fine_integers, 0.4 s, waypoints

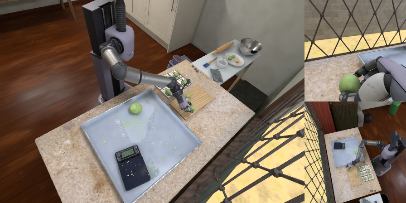R 700 -167 101, 66 38 -65, 50 -87 0, 19, tips 13 17 105, 13 60 105, 5 37 59, -8 34 53. Base. Camera 701 -772 863, -24 54 -81, 85 52 10
70020,-16702,10075,-25870,-6927,-11833,1871,1267,1690,10481,1257,5972,10510,511,3669,5927,-837,3425,5253,0,0,0

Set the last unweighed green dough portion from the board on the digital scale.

66348,-32620,10155,-27434,-3412,-12580,371,1276,2034,10445,1293,5687,10455,506,3675,5924,-839,3426,5243,2,3,0
